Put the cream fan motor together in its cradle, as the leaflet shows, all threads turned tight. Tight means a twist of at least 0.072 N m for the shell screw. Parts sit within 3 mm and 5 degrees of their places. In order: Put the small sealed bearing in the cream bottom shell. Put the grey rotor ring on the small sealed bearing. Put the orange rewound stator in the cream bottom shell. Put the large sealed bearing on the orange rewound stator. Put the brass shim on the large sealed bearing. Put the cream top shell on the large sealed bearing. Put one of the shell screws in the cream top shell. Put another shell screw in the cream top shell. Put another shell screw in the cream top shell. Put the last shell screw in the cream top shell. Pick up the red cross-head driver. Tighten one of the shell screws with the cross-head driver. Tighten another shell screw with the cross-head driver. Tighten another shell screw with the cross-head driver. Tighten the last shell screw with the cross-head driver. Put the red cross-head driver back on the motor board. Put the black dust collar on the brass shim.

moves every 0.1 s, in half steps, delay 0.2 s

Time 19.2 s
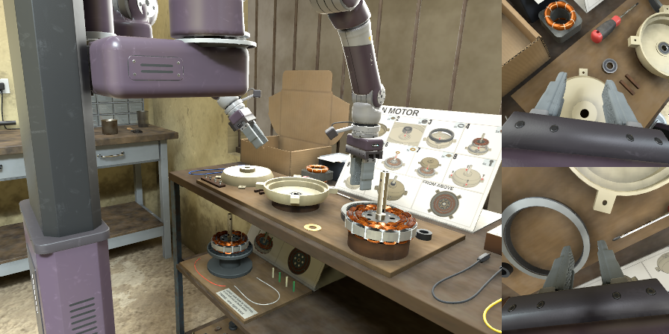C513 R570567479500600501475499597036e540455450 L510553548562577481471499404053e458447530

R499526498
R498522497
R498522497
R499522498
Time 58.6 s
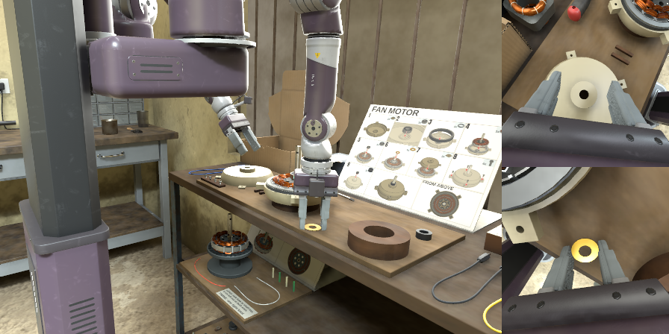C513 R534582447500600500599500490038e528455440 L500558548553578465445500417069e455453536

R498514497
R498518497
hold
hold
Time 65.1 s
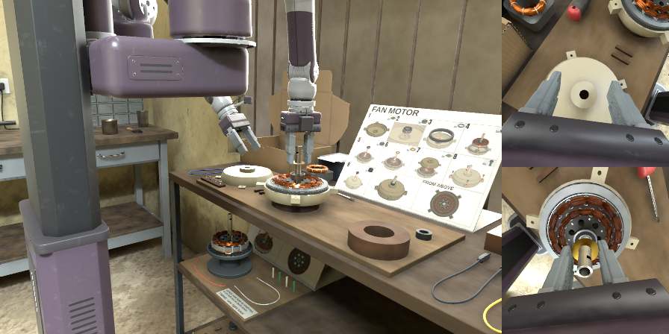C513 R530554486500600499597501525038e518431463 L500558548553578465445500416069e456453536

R499514498
R501510497
R501504497
hold
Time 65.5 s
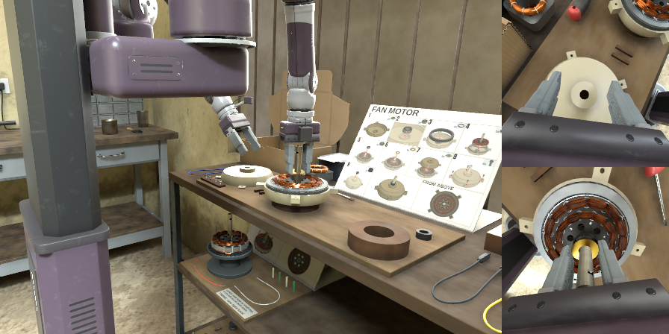C513 R530559486500600499597501525038e519436465 L500558548553578465445500417069e456453536

hold
R498498497499500498516
hold
hold
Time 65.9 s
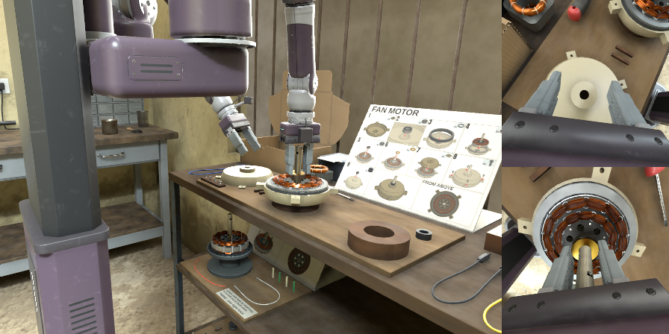C513 R530560486500600499597500525038e519437465 L500558548553578465445500417069e456453536

hold
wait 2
R501472497 L497520495
R502448499503500501500 L493538492
R500458500 L494528494
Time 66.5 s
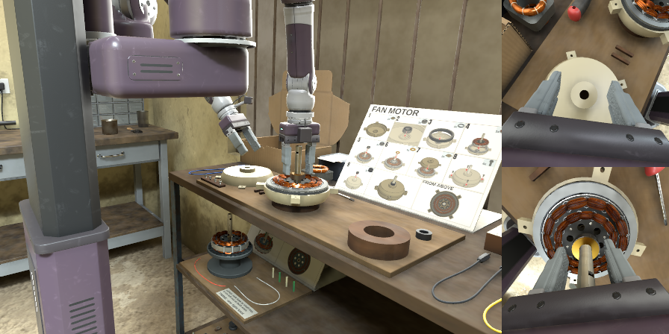C513 R530560486500600499597500525054e519437465 L500558548553578465445500417069e456453536

L498508497
hold
hold
hold
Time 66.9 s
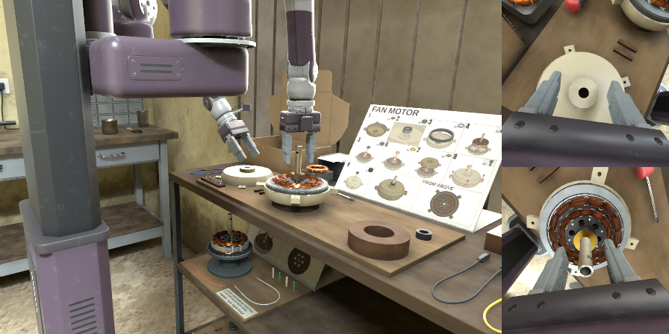C513 R530553486500600500597500525054e518430463 L500564547553577465445500417069e455458537

hold
R501486495500500500492 L498502497
R504460488 L497516495
R515448470502498499500 L497526495
R532466436503492498500 L498524497
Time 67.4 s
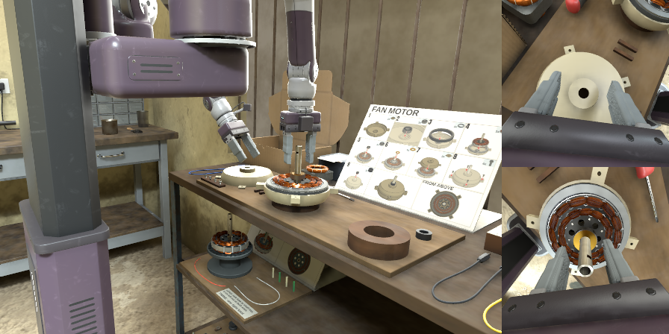C513 R530552486500600500597500525051e518430463 L500564547553578465445500417069e455458536

R547488408502490496500 L499520498
R554498392503488493500 L501518497
R558500388503486493500 L501514497
R559500389503486493500 L498506497
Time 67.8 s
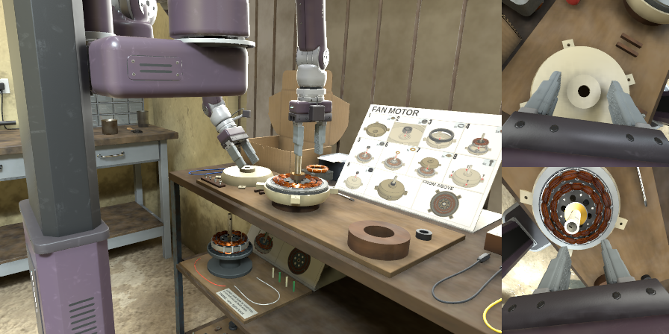C513 R535545477501600502596498528046e523421455 L499569547553577465445500417069e455463537

R569502397503488493500 L499500498
R586504415505486492500
R605506438504484491500
R621510464502486492500e540530446
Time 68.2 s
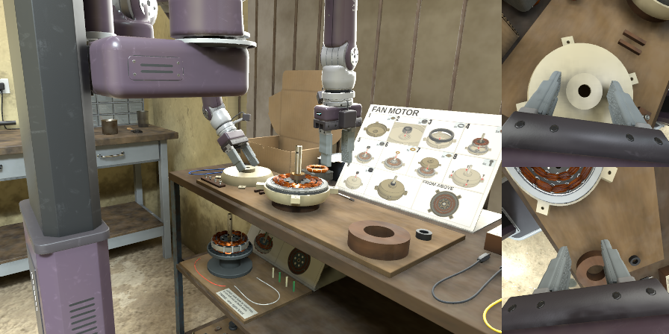C513 R549545452506600506592492538046e536420440 L499572547553577465445500417069e455465537

R628512488502486492500
R651516498502486492500e491582440
R663526499502484492500e496604444
R637522501497486499500e488604458
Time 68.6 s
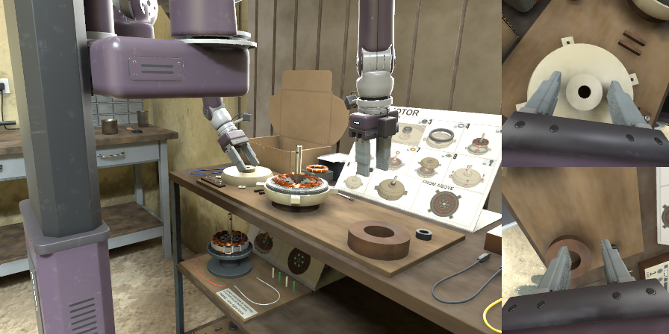C513 R565547445510599509588487545046e546422431 L499572547553578465445500416069e455465537

R637506510497486502500e489600467
R647514511497484502500e498618466
R659518511e502628464
R642518507494486506500e498620466
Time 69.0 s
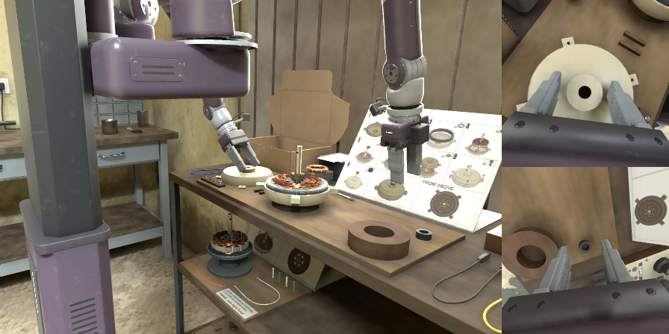C513 R583550444517598513584478550046e551428427 L500572547553578465445500417069e455465537

Re493612469
Re493614469
Re493614469
R496498498500500500500
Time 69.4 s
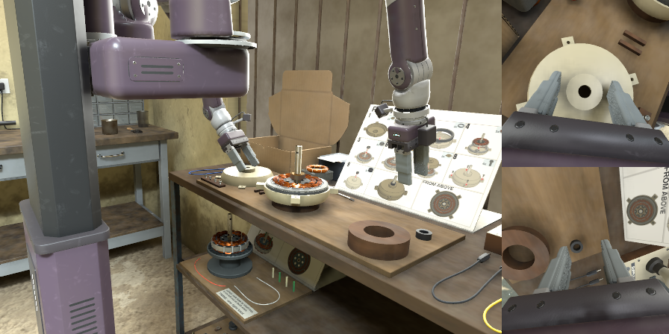C513 R587551445520597515582475551046e552430426 L499572547553578465445500417069e455465537

hold
hold
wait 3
R498500497500502500500
R503500493499504498500
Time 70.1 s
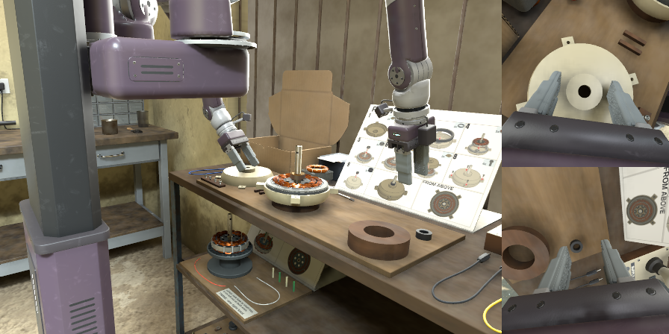C513 R587551445520597515582475551046e552430426 L499572547553578465445500417069e455465537

R507500489499506498500
R511500484498510497500
R514500477497514495500
R516500472495516496500
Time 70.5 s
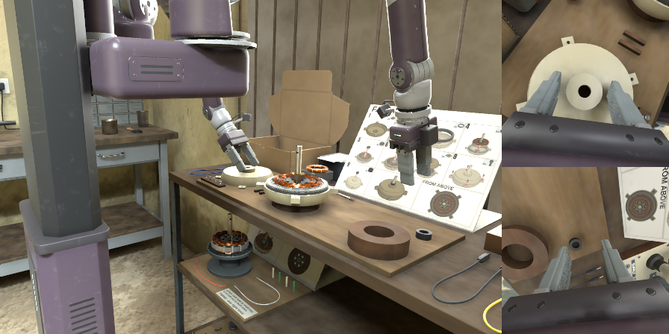C513 R589551444521597513584475548046e552431426 L499572547553578465445500417069e455465537

R515500467495518496500
R513502464495520499500
R509504462494522501500
R501506460494524506500
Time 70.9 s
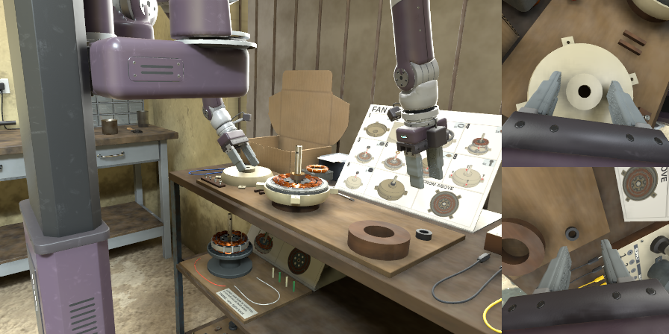C513 R593551438525597507589474538046e553431424 L499572547553578465445500417069e455465537

R495508461495526510500e499512487
R488508465496528512500
R475512471500528516500
R472506482506526517500
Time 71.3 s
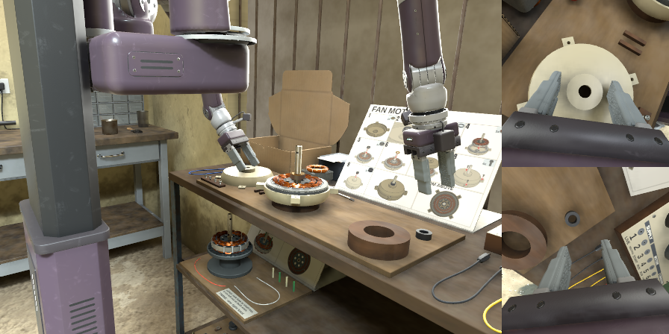C513 R593554430521598499595479522046e555432422 L499572547553578465445500417069e455465537

R468510494511524519500
R469508507516524518500
R474506518521524520500
R478500530526522517500
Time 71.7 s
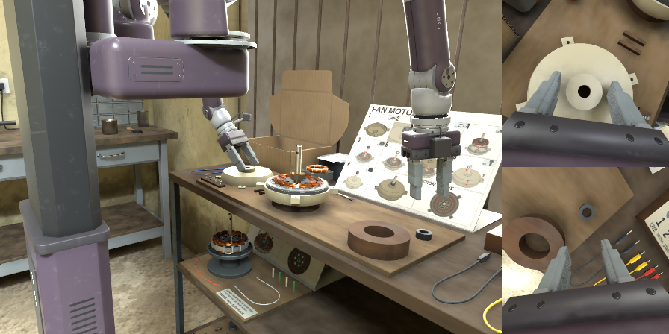C513 R587555427509600501600491503046e556434419 L499572547553578465445500417069e455465537

R486496539532520511500
R498490543535520507500
R509486546536520502500
R519480547536518497500
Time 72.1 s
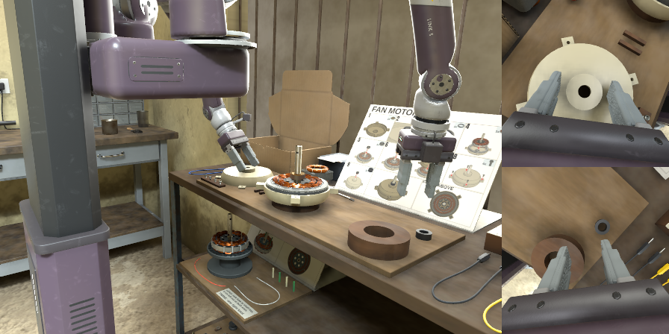C513 R584556434499598519599503486046e557435416 L499572547553578465445500417069e455465537

R526476543535518493500
R532474537533516489500
R535474530529514487500
R537474522527514486500
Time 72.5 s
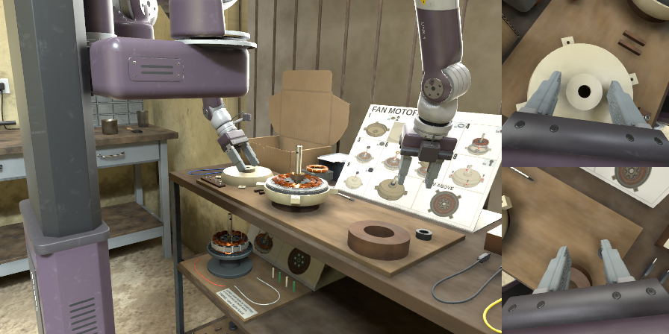C513 R588552443506590542596506474046e558436413 L499572547553578465445500417069e455465537

R535474516522514487500
R528478511516512488500
R523480507513508490500
R516486504509506492500
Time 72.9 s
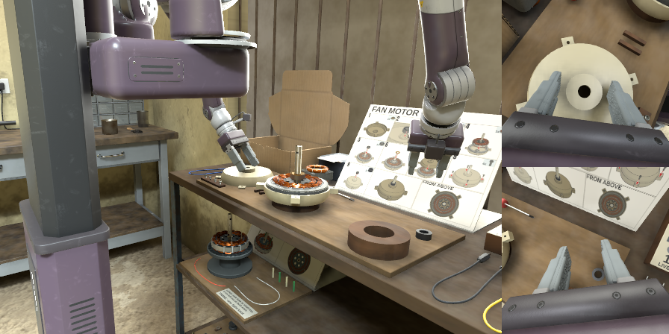C513 R596547448518581556594503465046e559437410 L499572547553578465445500417069e455465537

R508492502
hold
R499496498502500499500
hold
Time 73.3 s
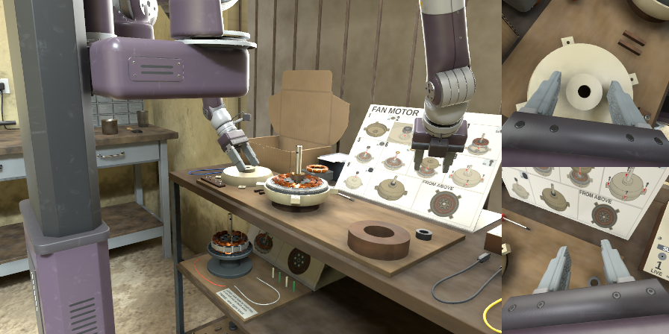C513 R599545449524577559592501462046e559437410 L499572547553578465445500417069e455465537

hold
L499498498500500500460
L499498498500500500460
L499498498500500500460
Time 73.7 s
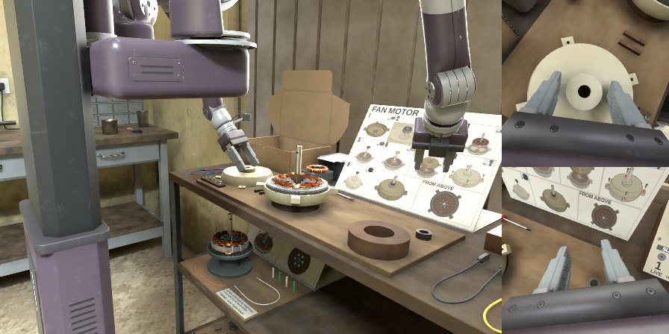C513 R599545449524577560592500462046e559437409 L499572547553578465445500417069e455465537

L499498498500500500490
L499498498500500500490
L499498498500500500490
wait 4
L500474496
L503448489500502500500
L513426471500506500500
L524416450500508500500
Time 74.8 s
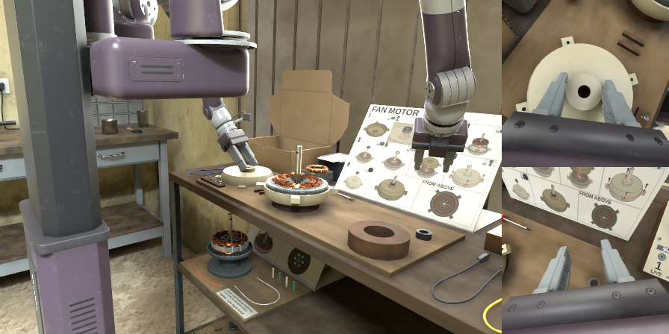C513 R599545449524577560593500462046e559437409 L499570546553578465445500416051e456463537

L530408437500510500500
L534406433499512498500
L534406433499514498500
L534406433497512499500
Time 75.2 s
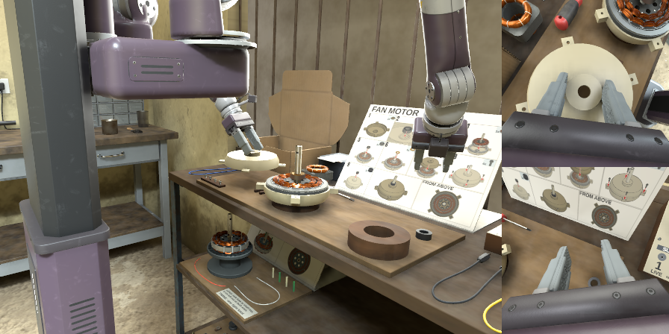C513 R599545449524577560593501462046e559437409 L504554538550579464441500419051e459446531

L535412427497512499500
R497498499 L540420420499514498500
L544438410499514498500
L550456404499514498500
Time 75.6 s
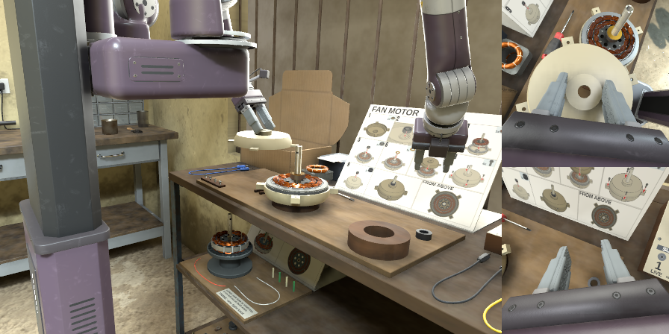C513 R599545449524577560593501462046e559437409 L512535523547578460435500424051e463429520

L552478401497512499500
L552494401497512499500
L548504405499512498500
L542508418499510498500
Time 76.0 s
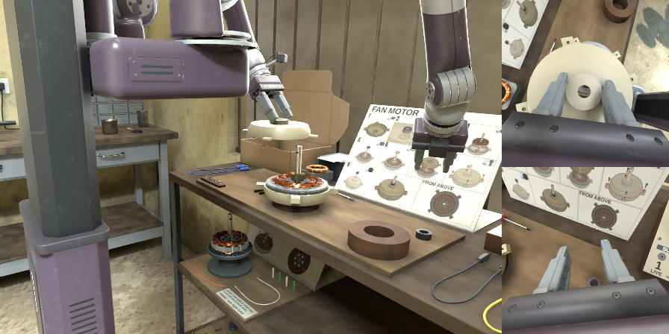C513 R599545449524577560593501462046e559437409 L521527506543578456428500430051e469422507

L526520447
L511536472499502498500
L502542492
L498538501
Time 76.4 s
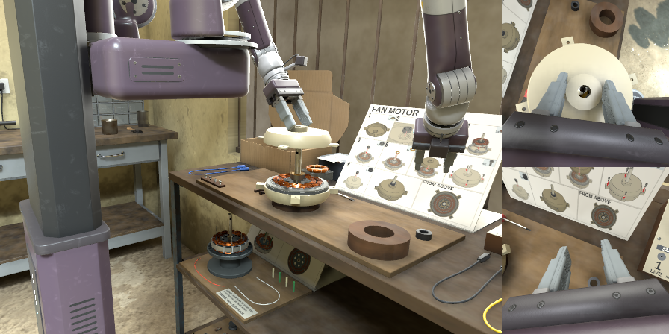C513 R599545449524577560592501462046e559437409 L532530487540578452423500436051e477425499

L497520502
L496504500
hold
hold
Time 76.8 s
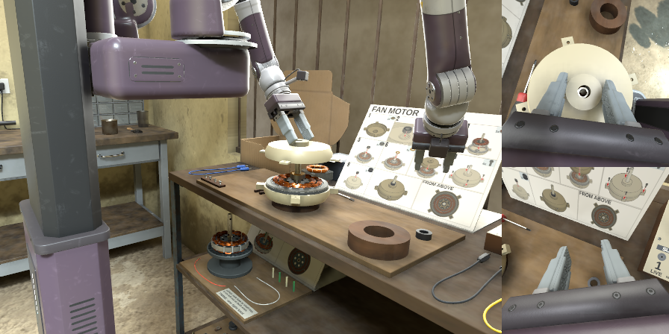C513 R599545449524577560592501462046e559437409 L532538486540578451423500436051e480432499

hold
hold
L498498504
hold
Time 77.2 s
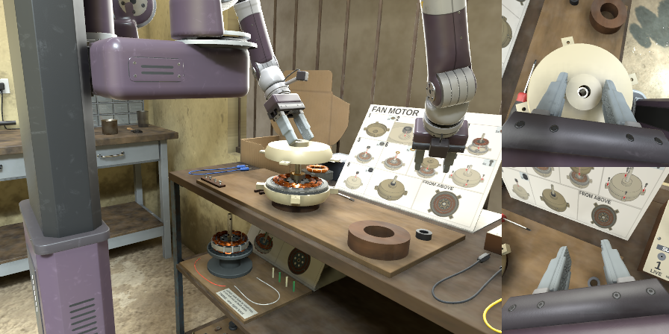C513 R599545449524577560592501462046e559437409 L532538485540578452423500436051e479431499

L495496503
hold
hold
hold
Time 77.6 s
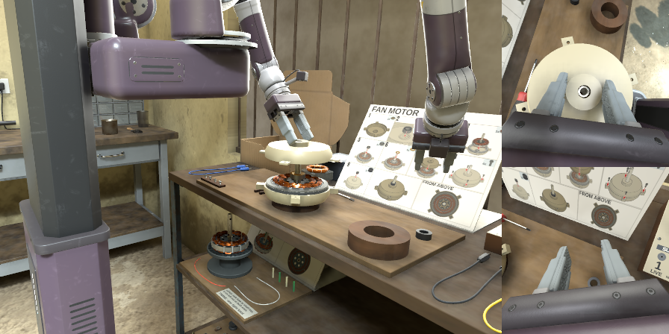C513 R599545449524577560593501462046e559437409 L532538486540578452423500436051e479432500

L499500498499500498500
L498504497
L496504498499500498500
L497504499
L497504502
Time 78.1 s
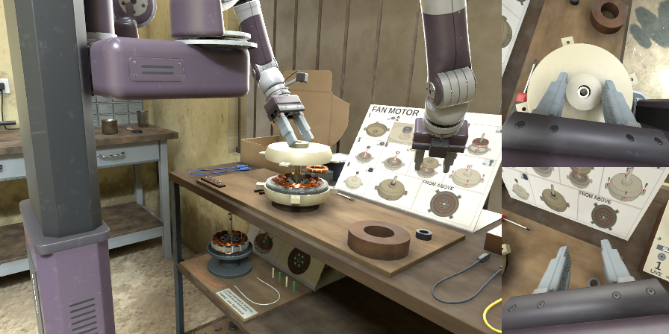C513 R599545449524577560593501462046e559437409 L533539486540577451423500436051e480432500

L497504502
hold
L497498499
hold
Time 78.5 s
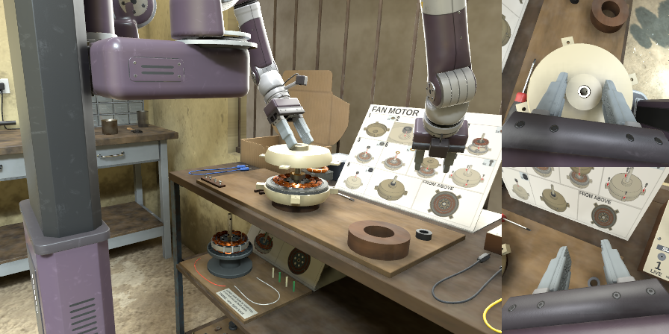C513 R599545449524577560592501462046e559437409 L532541486541577451423500436051e480434500

hold
L496518500
L497542502
L497552502
L497548502
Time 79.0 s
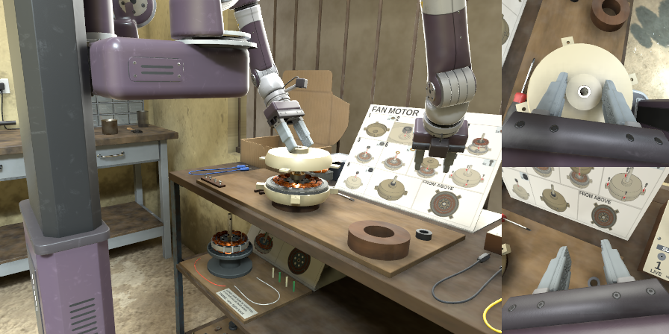C513 R599545449524577560592501462046e559437409 L532544485541577451423500436051e481436500

L496536500
L496520500
L496510500
L496508500
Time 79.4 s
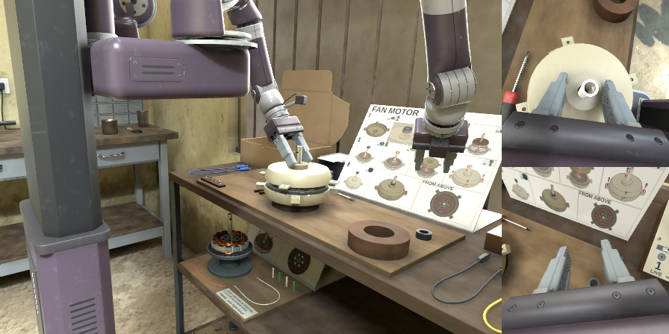C513 R599545449524577560592501462046e559437409 L533554486541577451423500436051e483445502

L496508500
L496508500
hold
hold
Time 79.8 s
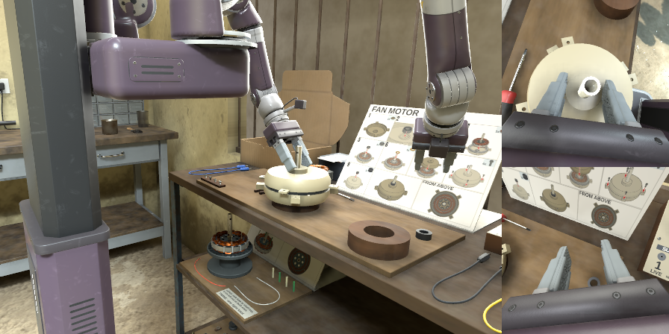C513 R599545449524577560592501462046e559437409 L532557486541577451423500436051e483448502

L498496501
hold
L498496501500498500500
L498496501502488499500
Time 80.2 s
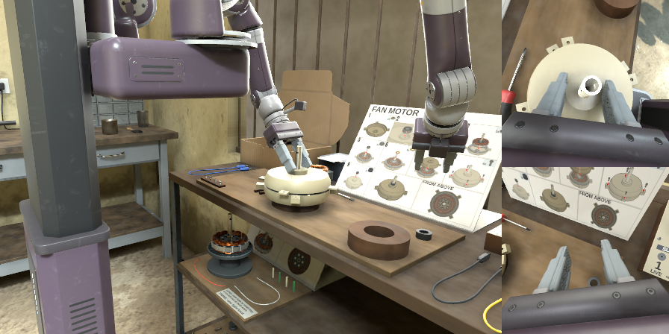C513 R599545449524577560593501462046e559437409 L532557486541577451423500436051e483448502

L498498501502478499500
L498496501500472500500
L497496502498472501500
L497498502500474500500
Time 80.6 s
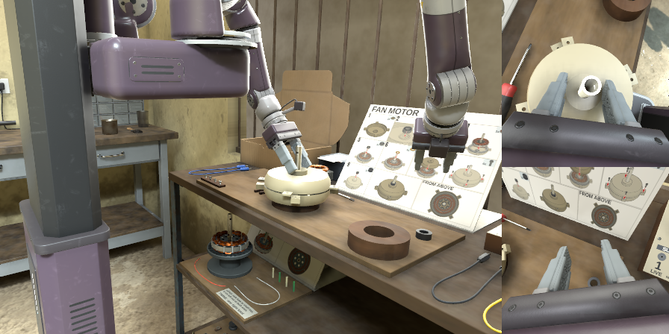C513 R599545449524577560593501462046e559437409 L533557486546578457431501428051e482448500

L497500502500478500500
L497498502499488498500
L497500499499496498500
L497502499
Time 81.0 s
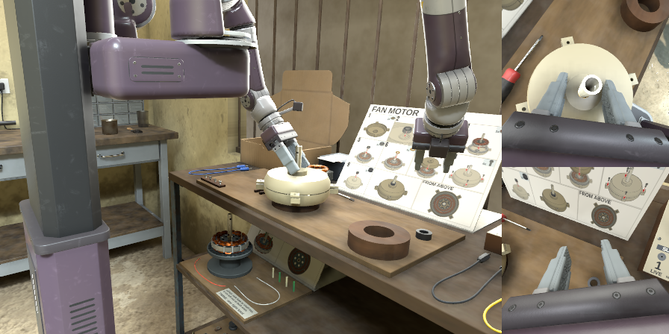C513 R599545449524577560593501462046e559437409 L533558486553578465444500417051e479447497

hold
L496500500
hold
hold
L497496499
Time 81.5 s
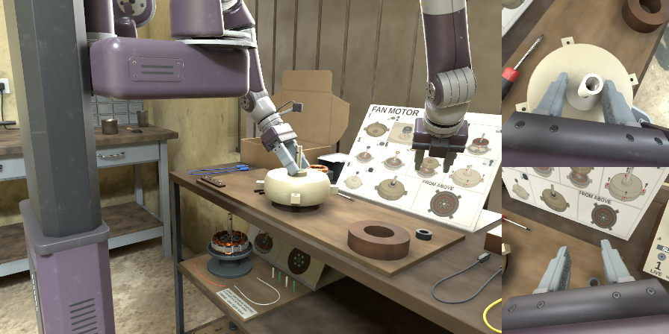C513 R599545449524577560593501462046e559437409 L533558486554577466446500416051e479448497

hold
hold
hold
L498498501500500500517
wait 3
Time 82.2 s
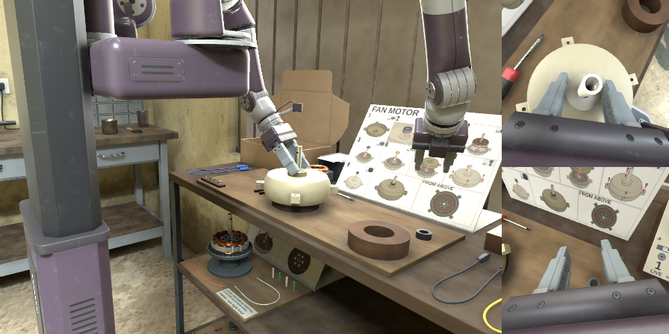C513 R599545449524577560593501462046e559437409 L533558486553577466446500416051e479448497

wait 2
L482480509
L466460518500500500460
L456450524498498501460
L451456527494496506467
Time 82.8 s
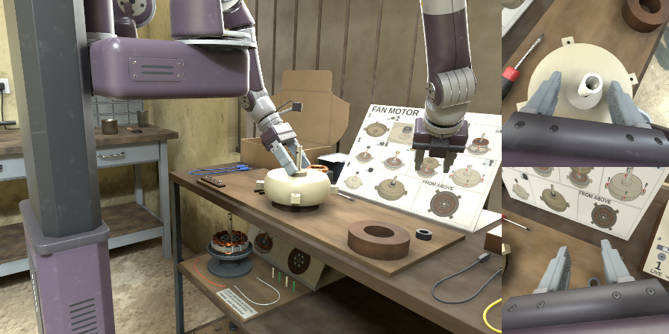C513 R599545449524577560593501462046e559437409 L532557487553577466446500416068e478447497

L439482535484484524500
L425512543473472544500
L413534553472462562500
L401544560478458572500
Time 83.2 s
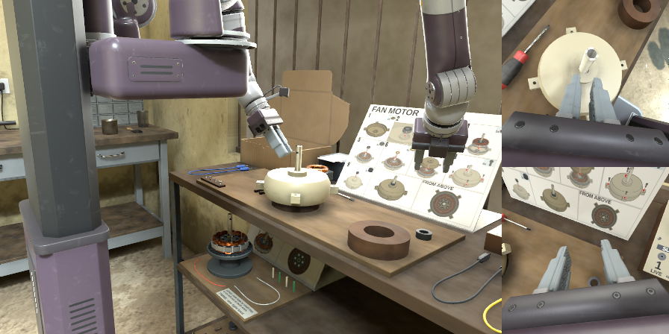C513 R599545449524576560593501462046e559437409 L521549493550579465451492413017e473437502

L394546564492458572500
L392546565509458569500
L394544569526456559500
L401542572539456544500
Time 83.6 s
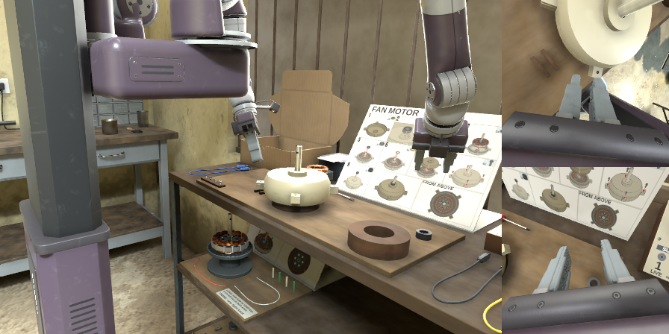C513 R599545449524577560592501462046e559437409 L502557505520590462489463408017e478437517

L416538565542458526500
L428534555538458512500
L445524540530466503500
L460514527521476499500
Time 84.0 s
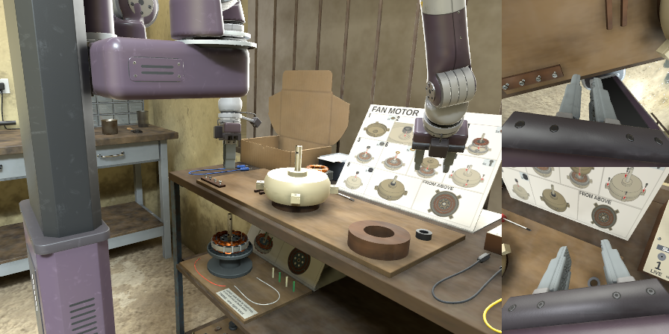C513 R599545449524577560592501462046e559437409 L482567520499599485530486406017e477440523

L479506515511486498500
hold
L498500501503500501500
hold
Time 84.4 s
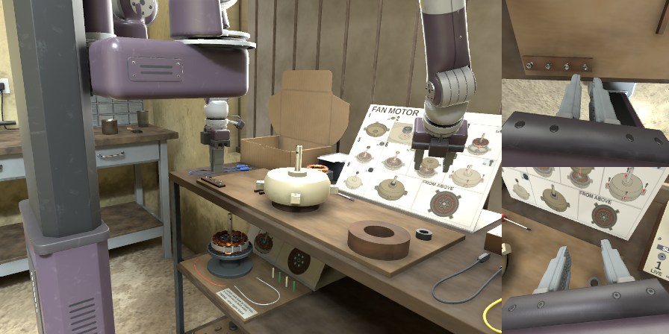C513 R599545449524577560593501462046e559437409 L474570526500600499546499411017e468443519

hold
hold
hold
hold
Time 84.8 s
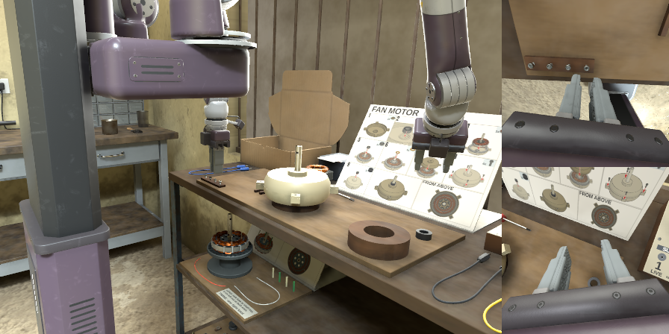C513 R599545449524577560593501462046e559437409 L474570526500600501547501412017e467443519

L498500497
hold
hold
L497498499
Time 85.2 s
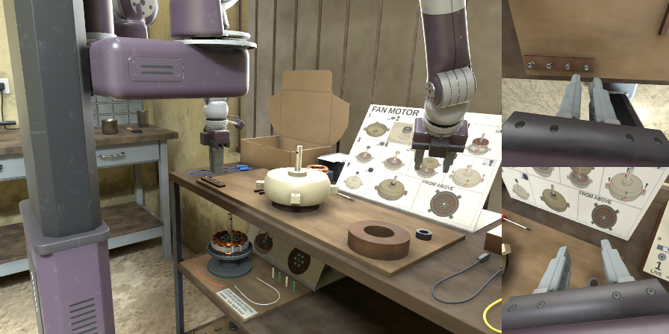C513 R599545449524577560593501462046e559437409 L474571526500600501547501412017e468443519

hold
L501508502
L503524505
L504530507
L502524503
L500520500499500498500
